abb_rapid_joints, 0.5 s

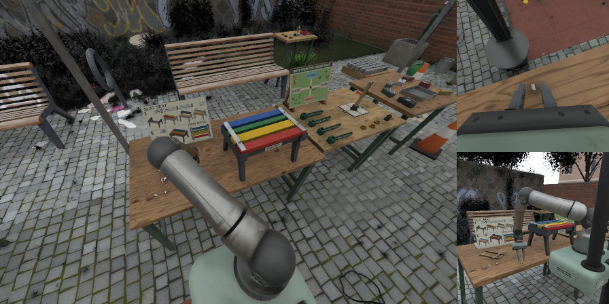R joints -31 70 -31 88 46 69 172, 477 120 42, -52 14 -85, 26 97 0, 29. Torso joints 572. Camera 6 121 862, 62 -25 -75, -37 -93 0
MoveAbsJ [-30.8,70.0,-31.2,88.1,45.9,69.4,171.9], vmax, fine, tool0;
g_MoveTo 29.1;
Set_torso [572.4];

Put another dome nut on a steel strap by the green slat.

MoveAbsJ [-31.2,71.7,-30.8,86.5,44.5,68.8,170.0], vmax, fine, tool0;
